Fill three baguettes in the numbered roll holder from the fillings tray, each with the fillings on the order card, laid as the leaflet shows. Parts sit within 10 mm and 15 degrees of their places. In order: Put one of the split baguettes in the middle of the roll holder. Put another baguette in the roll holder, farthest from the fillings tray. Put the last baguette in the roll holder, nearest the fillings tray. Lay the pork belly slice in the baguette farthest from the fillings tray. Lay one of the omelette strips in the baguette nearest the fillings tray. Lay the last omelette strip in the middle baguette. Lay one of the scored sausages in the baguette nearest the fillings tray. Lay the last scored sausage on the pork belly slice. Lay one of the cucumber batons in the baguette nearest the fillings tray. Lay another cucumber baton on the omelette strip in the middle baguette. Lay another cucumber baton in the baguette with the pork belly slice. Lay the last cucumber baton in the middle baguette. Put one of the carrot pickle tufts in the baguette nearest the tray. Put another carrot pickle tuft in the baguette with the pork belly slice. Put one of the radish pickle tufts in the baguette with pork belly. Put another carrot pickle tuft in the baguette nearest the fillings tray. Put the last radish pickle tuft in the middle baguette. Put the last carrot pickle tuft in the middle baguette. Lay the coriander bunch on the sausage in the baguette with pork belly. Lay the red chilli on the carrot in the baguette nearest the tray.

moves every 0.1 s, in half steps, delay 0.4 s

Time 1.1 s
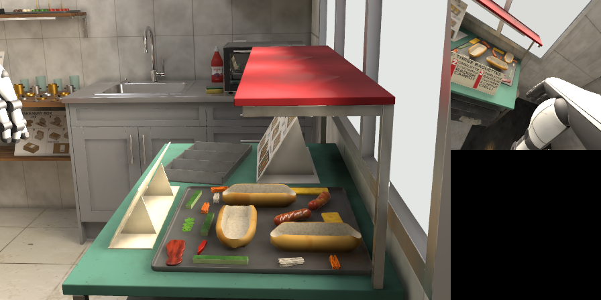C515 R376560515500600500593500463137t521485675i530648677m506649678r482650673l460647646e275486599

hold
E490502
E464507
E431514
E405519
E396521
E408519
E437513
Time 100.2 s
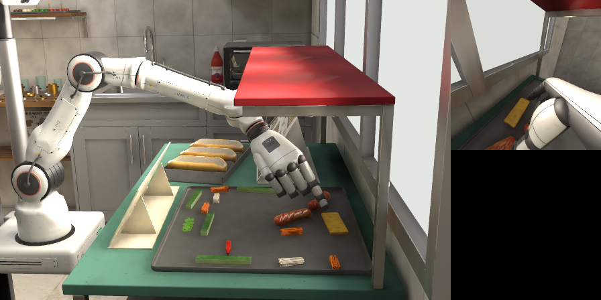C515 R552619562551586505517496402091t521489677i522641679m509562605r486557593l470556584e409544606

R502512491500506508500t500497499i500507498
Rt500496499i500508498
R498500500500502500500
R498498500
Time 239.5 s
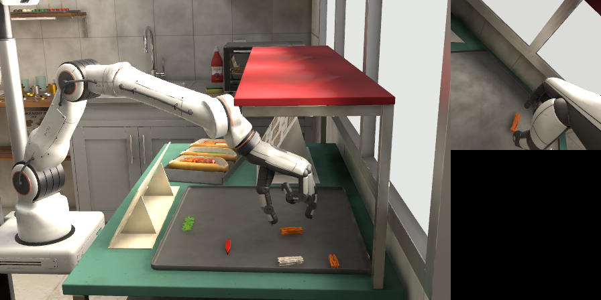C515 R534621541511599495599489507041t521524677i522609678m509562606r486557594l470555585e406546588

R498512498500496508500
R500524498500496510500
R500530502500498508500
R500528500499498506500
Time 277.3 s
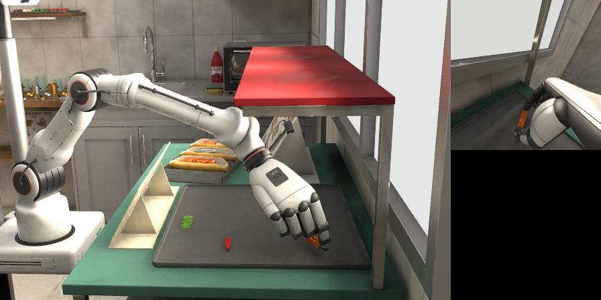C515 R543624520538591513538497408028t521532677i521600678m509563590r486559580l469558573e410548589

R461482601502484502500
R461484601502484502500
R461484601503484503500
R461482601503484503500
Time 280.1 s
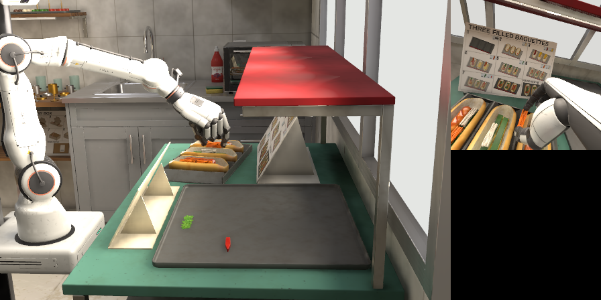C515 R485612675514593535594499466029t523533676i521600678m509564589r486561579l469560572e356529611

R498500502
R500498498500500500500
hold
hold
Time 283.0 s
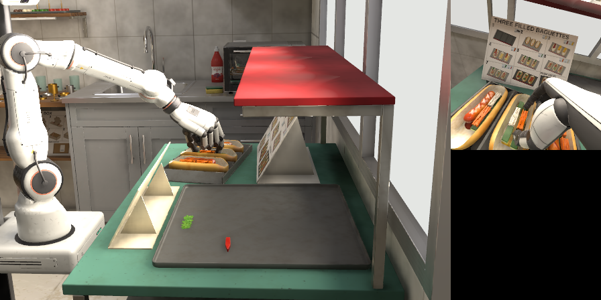C515 R480620685510593537596500473039t521525677i521608678m508562604r486556590l470556582e359529612

R500492498498502500500t500501500
R499480494496502501500
R497470486494504501500
R496468474490510502500
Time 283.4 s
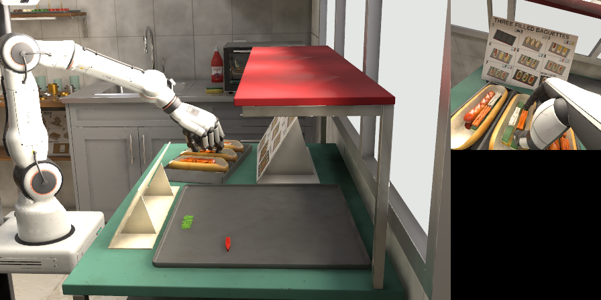C515 R480620685510593537596500473039t521525677i521608678m509562605r486556593l470556585e359529612

R495472458488516503500t500506500i500493500
R494480438487522505500t500512500i500488500
R494484417483528508500t500507500i500491500
R496490409482530510500t500505499i500495499m500500499r500500499l500500499
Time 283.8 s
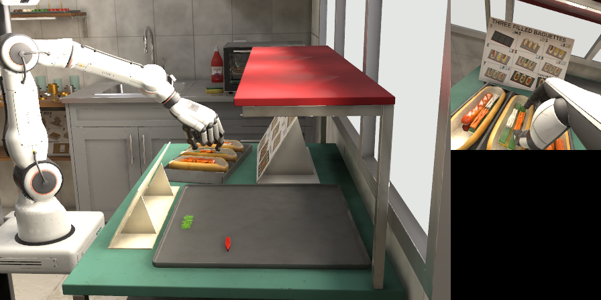C515 R480615681510594531595500469038t521526677i521608678m509562605r486557594l470556585e357529611

R495494405480530513500t500501500i500496500m500500501r499500500l500499500
R495498403480530513500t500499500i500498500m500500501
R496502400480532513500t500503499i500495499m500500499r500500499l500500499
R496504400481532515500t500501500i500498500m500501500r500501500l501500500
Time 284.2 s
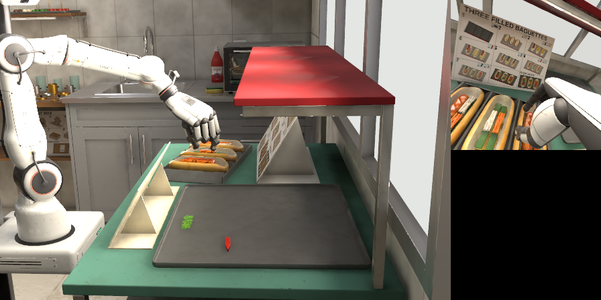C515 R478612665510598519587500451024t521535677i522598678m509562605r486557594l470556585e355530610

R497506402483532516500i500497500
R494510401483530516500t500504500i500495499m500500498r500501498l500500498
R494510401483530516500t500501500i499500500m500500501r500500501l499500500
R494512401485532518500t500501500r500500501l500500501
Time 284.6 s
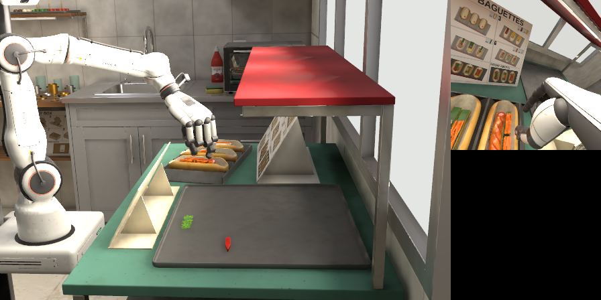C515 R477612643504600505574501432019t521537676i522594678m509562604r486557593l470556584e357529611

R494512399486532520500l501500501
R492514399486530520500
R492514399488530519500
R489514396490532519500
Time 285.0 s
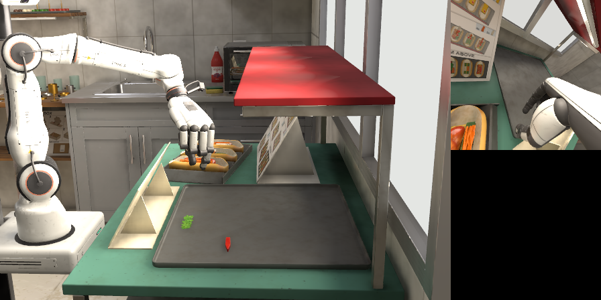C515 R475615621491600496555501417018t521539676i521594678m509562605r486557594l469555584e363529614

R489514396490532521500
R489516396490530521500
R489518394492530520500
R489518396495530522500
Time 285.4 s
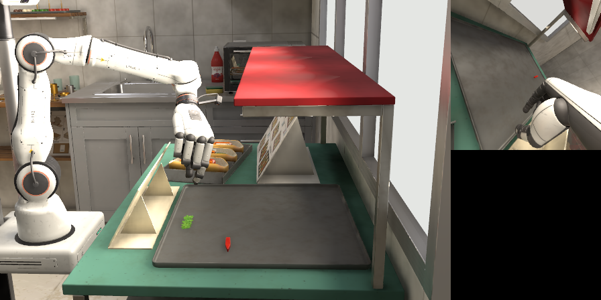C515 R472617599476597493534502406019t521538676i521594678m509562606r486557594l470555585e373530616

R489516402494528520500
R489514414496524517500i501500500m499500500
R492512434497518513500
R494508454498512509500
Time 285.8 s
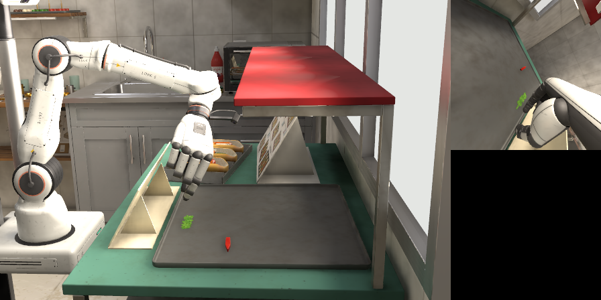C515 R469620577460592497512502401019t521538676i521594678m509562606r486557594l470555585e387533613

R494504473497506507500
hold
R498500498498500500500
hold
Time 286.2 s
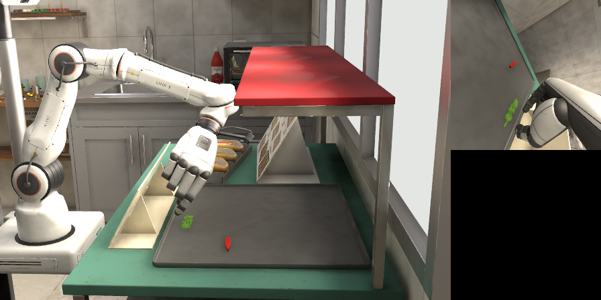C515 R467623562451587503496502400018t521539676i523594678m508562606r486557594l470555585e397537608

hold
hold
hold
R498498500
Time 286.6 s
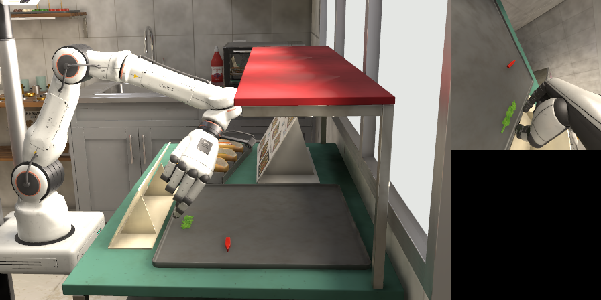C515 R467623561450586503496501400019t521538676i523594678m508562606r486557594l470555585e398537608

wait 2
R495506503498500500500m499500500
R491516504496498501500
R491522504
R494524501
R498518500i501500499m499500500
R500510500
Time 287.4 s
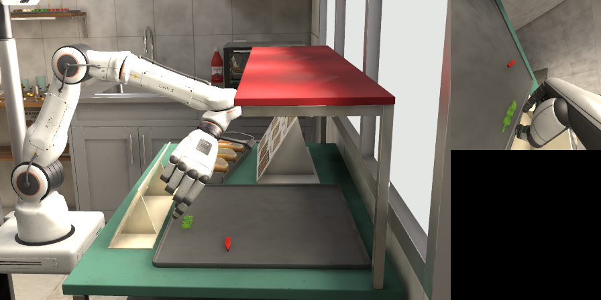C515 R466624561449586502496500400019t521538676i523594678m508562606r486557594l470555585e398537608

R504504499i501500500m499500500
R508500500
R514500499i499502500
R520502498t500502500i499500500m501500499
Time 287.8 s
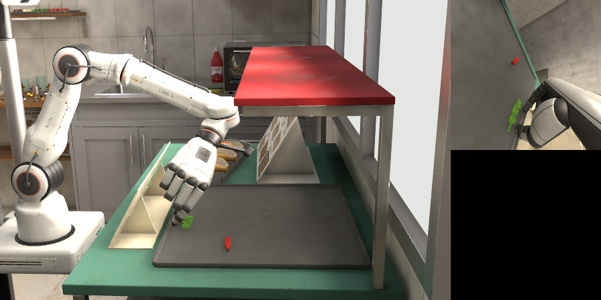C515 R466629561449586501497499400018t521538676i524593677m507562606r486557594l470555585e398538608

R524500497t500506499i499497499m501500496r500500497l500500497
R524500499t501507499i500495499m501500495r500500496l501500496
R524500499t501506499m501500495r500500496l501501496
R524500497i499498500m501500496r500500496l501501496
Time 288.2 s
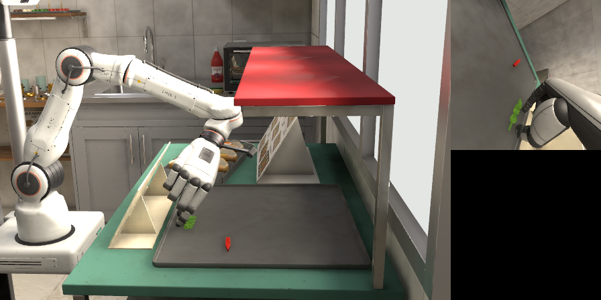C515 R469629561449586501496498400018t521539676i524594678m507562606r486557594l470555585e401539608

R522498497t501499500m501500496r500500496l501501496
R516498498t500495501i498504501m500500496r500501496l500501497
R510498500t500493501m500500499r500501499l500501500
R504496499500500498500t500493501i499505501m500500504r500500504l500499504
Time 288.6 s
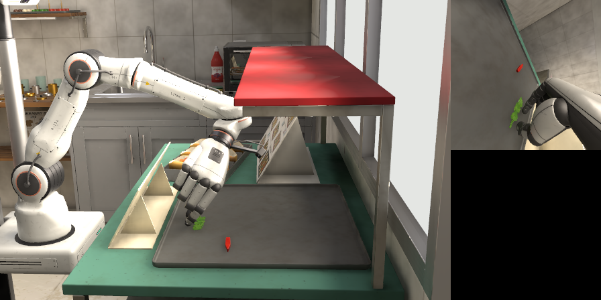C515 R474629561449586501496499400009t521546675i524589677m508562600r486557590l470556580e405541608

R498486500499498494500
R494470501500492490500t500499500l500499503
R496456501501484485500m500500503r500500503l500500503
R502454500502476479500m500500503r500500503
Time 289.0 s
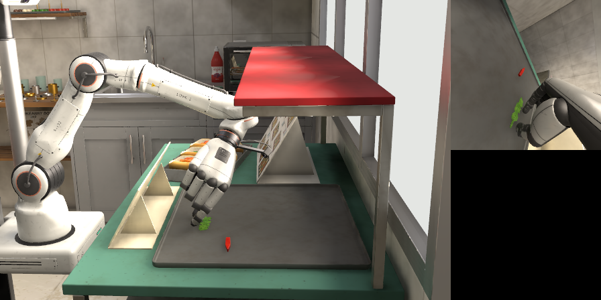C515 R478629561449586501496499400015t521541676i522592678m509562597r486558586l470557578e409543607

R506460501503472477500m500500503r500500503l500500502
R504470501503474477500m500500503l501499502
R502484502501486485500
hold
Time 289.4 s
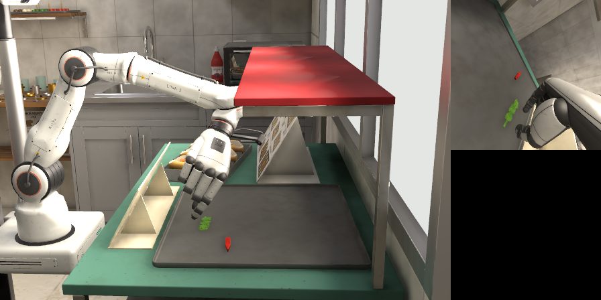C515 R478622560459591496508499400019t521539676i522595678m509562602r486557592l469556583e398537609

hold
hold
hold
Rt500494502i499507502
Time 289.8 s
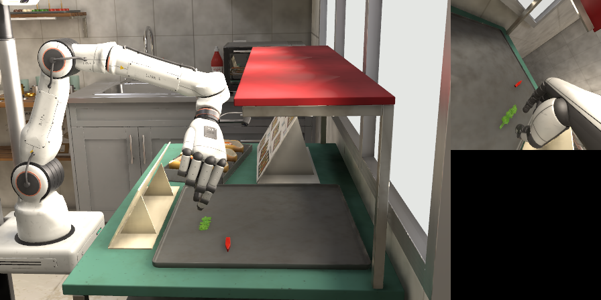C515 R480618561469595492520499402018t521539676i522595678m509562605r486557594l470555585e388534610

Rt500480503i499524503
Rt500462502i499530502
Rt501458499i500540497
Rt501470497i501527496
Rt500484497i501517496
Rt500492498i501508498
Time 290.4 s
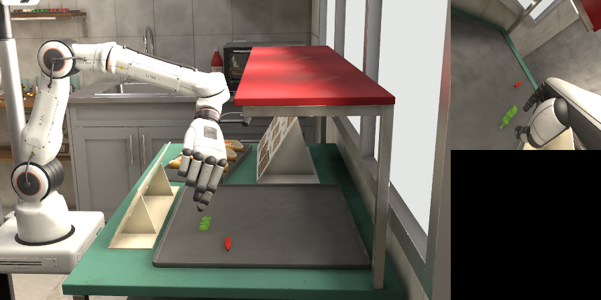C515 R480618561470595492520499402040t521526679i521611681m509562605r486557594l470555585e388534610

Ri500505499
hold
hold
R498500498502494498500t500507501i500498501
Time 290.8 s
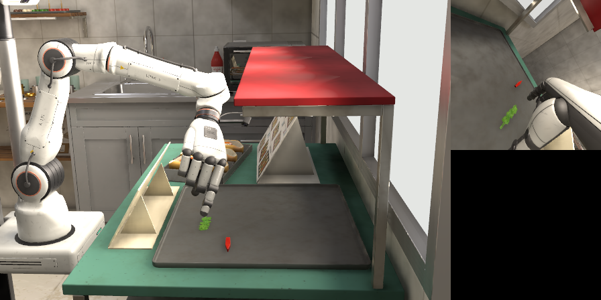C515 R480618561469595492520499402093t522489677i521644678m509562605r486557594l470555585e388534610

R498500500502488498500t500512501i500494501
R496498501501482496500t500515501i500488501
R496498501501474494500t500512500i500488500
R496500499502468491500t499512500i499488500
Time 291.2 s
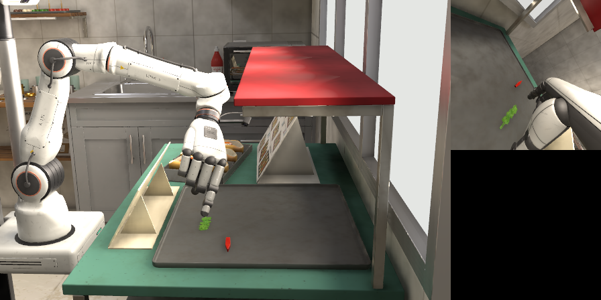C515 R480618561470595492520499402098t522485675i522646677m509562605r486557594l470555585e388533610

R496500501504466491500t499512500i499488500
R496500501505464493500t500513500i500487500
R496500499507464492500t500511500i500489500
R498500498506464490500t500509498i500488496
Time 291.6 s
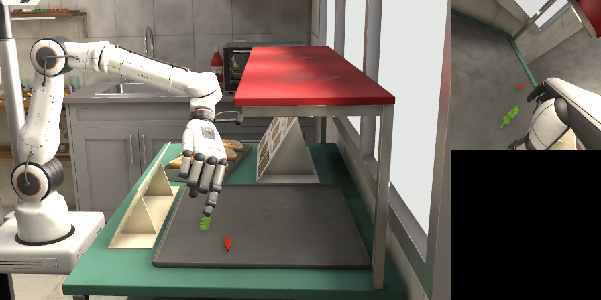C515 R480619560473596489533499406076t522501677i522634678m509562605r486557594l470555585e382532611

R498500498506464490500t500508493i500488488
R498502498507464492500t501509485i502488481
R497504497507464492500t501507485i503489483
R497504497509464494500t500503492i501497491
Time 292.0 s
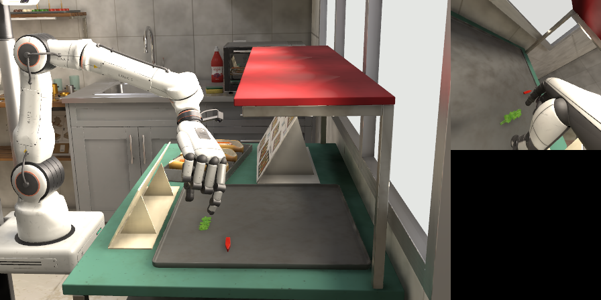C515 R480619560481597487557500418053t521516677i521619678m509562605r486557594l470555585e371530612

R497504497509466494500t501506492i501497498
R501504496509466494500t501508494i498505509l500500499
R501506494507464494500t502510494i499502508m500500497r500500497l500501497
R501508494507464496500t500501498i500498497m499500500r499500500l500501500
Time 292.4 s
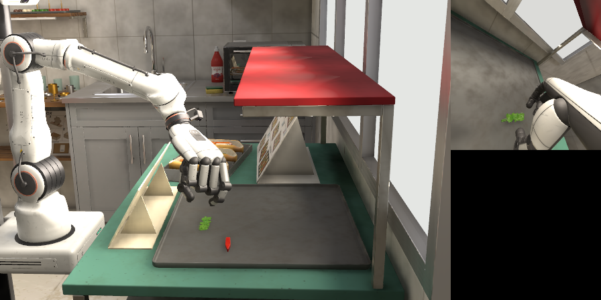C515 R481621560491599487580500440031t523529661i524600657m509562605r486557594l470555585e362529614

R501510494509466496500t500499500i501497492l500500501
R503512493509466496500m500500502r500500502
R503514493510466498500i499503500
R503512495510468498500i500498500
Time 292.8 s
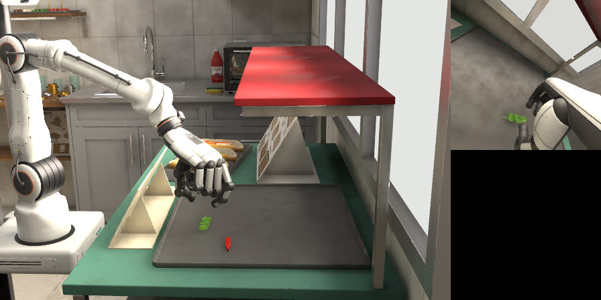C515 R481622559496599490592500461025t523536655i522603664m509562605r486557593l470555584e361529614

R505510495508474498500
R503508497506480499500
R502506498506488499500
R500502500504494499500i500499500
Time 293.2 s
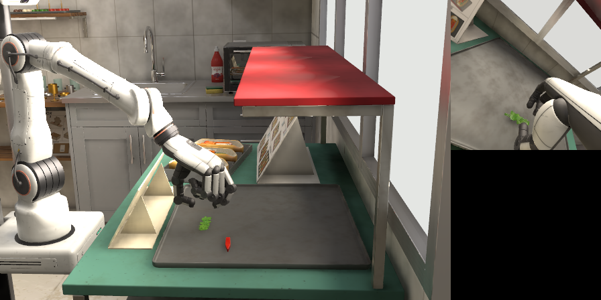C515 R482624558499600495599500486025t523536655i523601657m509562605r486557594l469555585e365529612

R498500500
hold
hold
hold
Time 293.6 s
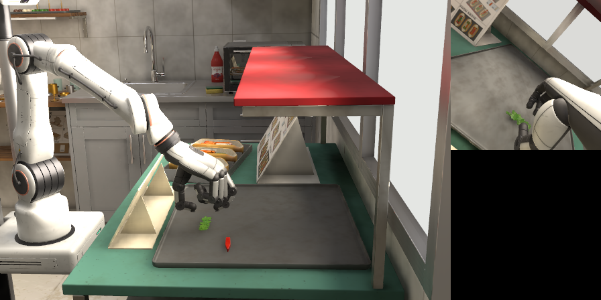C515 R483626557500600500600500502024t523535655i524598657m509562605r486557594l470555585e370530608

R500508500500502500500
R500520498
R500530498500502500500
R498532498
R498526500500502500500
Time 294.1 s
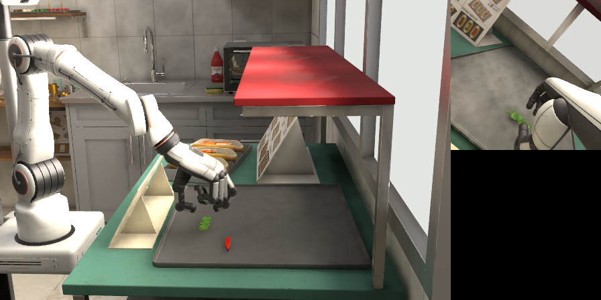C515 R483626558500600500600500502023t523536655i524598657m509562605r486557594l470555585e370530608

R498518498
R500510500
hold
hold
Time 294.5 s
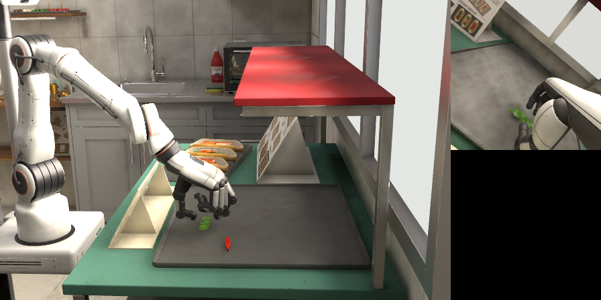C515 R483632557500600500600500501023t523536655i524598657m509562605r486557594l470555585e371530607

Rt500503500i500498501
Rt501505500i501496501
Ri501495500
Rt501503500i501495500
Rt500502500i500495500
